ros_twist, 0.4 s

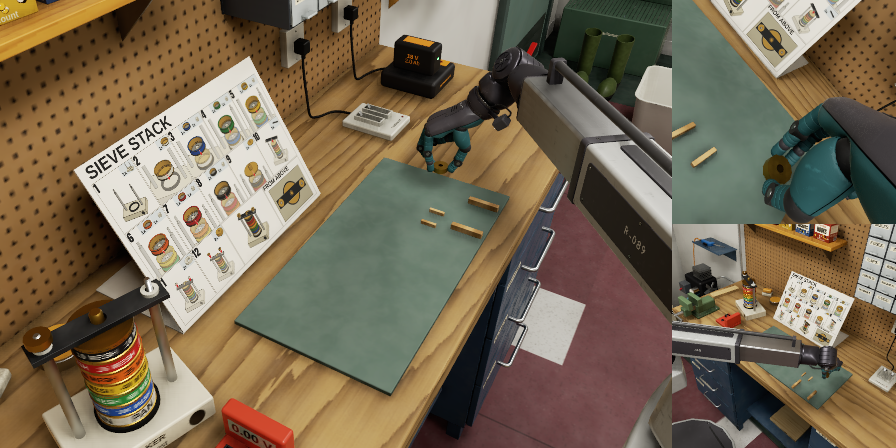R 627 -413 78, 0 0 -100, 92 39 0, 23, tips 15 27 122, 24 65 123, 6 65 122, -8 28 67, -17 31 58. Base. Camera 166 541 794, 46 -62 -64, -80 -60 0

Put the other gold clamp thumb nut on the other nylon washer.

twist: {linear: {x: 0.024, y: 0.219, z: 0.089}, angular: {x: -0.01, y: 0.00, z: 0.07}}
gripper: {position: 0.007}
thumb: {thumb_x: -0.001, thumb_y: 0.009, thumb_z: -0.003}
index: {index_x: -0.002, index_y: -0.004, index_z: 0.000}
middle: {middle_x: -0.001, middle_y: -0.004, middle_z: -0.001}
ring: {ring_x: 0.000, ring_y: 0.003, ring_z: -0.006}
little: {little_x: 0.000, little_y: 0.000, little_z: 0.000}
cmd_vel: {linear: {x: 0.000, y: 0.000}, angular: {z: 0.000}}
